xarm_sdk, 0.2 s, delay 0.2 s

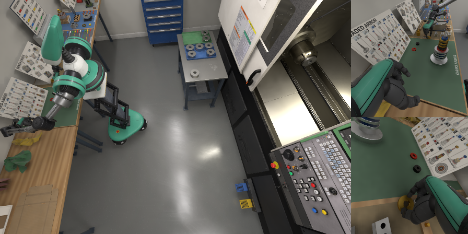R 502 -301 20, -11 7 -99, 58 81 -1, 16, tips 16 24 124, 16 68 125, 7 44 69, -10 41 61, -22 40 55. L 497 273 202, -41 -28 -87, -57 82 1, 35, tips 15 -13 125, 15 -81 125, 7 -44 74, -10 -41 66, -21 -39 60. Base. Camera -684 943 1361, -4 -43 -90, -99 13 -2
right.set_servo_cartesian([502.4, -301.2, 20.2, -179.7, -7.8, 144.5])
right.set_gripper_position(145)
right.move_thumb(15.9, 24.4, 123.9)
right.move_index(15.7, 68.0, 124.9)
right.move_middle(6.5, 43.6, 68.8)
right.move_ring(-9.6, 41.4, 61.1)
right.move_little(-21.7, 39.7, 55.3)
left.set_servo_cartesian([496.6, 273.0, 201.7, 179.4, -29.9, -144.9])
left.set_gripper_position(306)
left.move_thumb(15.5, -12.7, 124.5)
left.move_index(15.2, -80.6, 125.4)
left.move_middle(6.7, -43.9, 73.9)
left.move_ring(-9.8, -40.6, 65.9)
left.move_little(-21.0, -38.8, 59.9)
base.move(0.0, 0.0, 0.0)

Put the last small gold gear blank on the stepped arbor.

right.set_servo_cartesian([501.6, -301.2, 60.4, -179.5, -7.8, 144.0])
right.set_gripper_position(15)
right.move_thumb(16.3, 30.2, 122.9)
right.move_index(16.6, 60.5, 123.0)
right.move_middle(6.5, 43.7, 64.3)
right.move_ring(-10.2, 42.2, 57.1)
right.move_little(-21.5, 40.9, 52.9)
left.set_servo_cartesian([496.9, 272.6, 201.7, 179.4, -29.9, -144.9])
left.set_gripper_position(304)
left.move_thumb(15.5, -12.9, 124.5)
left.move_index(15.0, -80.9, 125.4)
left.move_middle(6.7, -43.9, 74.0)
left.move_ring(-9.9, -40.6, 65.9)
left.move_little(-20.8, -38.7, 60.0)
